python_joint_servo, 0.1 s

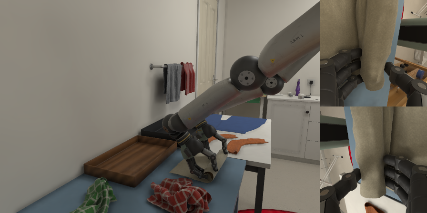R joints 32 -9 2 40 10 -109 -1, 466 -120 38, -61 14 -78, 79 0 -62, 36, tips 0 -28 145, 23 25 147, 0 25 147, -23 25 147. L joints 45 -9 10 12 -33 -96 41, 469 64 38, -62 -14 -77, -78 0 62, 36, tips 0 26 145, 23 -27 147, 0 -28 147, -23 -15 145. Torso joints 901. Camera 283 869 448, 43 -88 -19, -90 -44 0
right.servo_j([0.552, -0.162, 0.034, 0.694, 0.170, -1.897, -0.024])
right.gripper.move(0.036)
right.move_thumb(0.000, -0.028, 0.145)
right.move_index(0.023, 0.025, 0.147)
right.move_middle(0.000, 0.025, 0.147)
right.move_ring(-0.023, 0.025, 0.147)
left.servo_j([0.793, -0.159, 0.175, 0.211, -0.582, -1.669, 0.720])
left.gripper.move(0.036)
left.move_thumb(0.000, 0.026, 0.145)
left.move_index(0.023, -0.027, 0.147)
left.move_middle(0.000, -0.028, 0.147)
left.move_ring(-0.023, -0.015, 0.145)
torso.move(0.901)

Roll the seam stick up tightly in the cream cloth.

right.servo_j([0.557, -0.163, 0.032, 0.686, 0.168, -1.892, -0.024])
right.gripper.move(0.001)
right.move_thumb(0.000, -0.006, 0.137)
right.move_index(0.023, 0.014, 0.144)
right.move_middle(0.000, 0.012, 0.143)
right.move_ring(-0.023, 0.014, 0.144)
left.servo_j([0.794, -0.160, 0.172, 0.209, -0.567, -1.666, 0.704])
left.gripper.move(0.021)
left.move_thumb(0.000, 0.013, 0.141)
left.move_index(0.023, -0.017, 0.145)
left.move_middle(0.000, -0.018, 0.145)
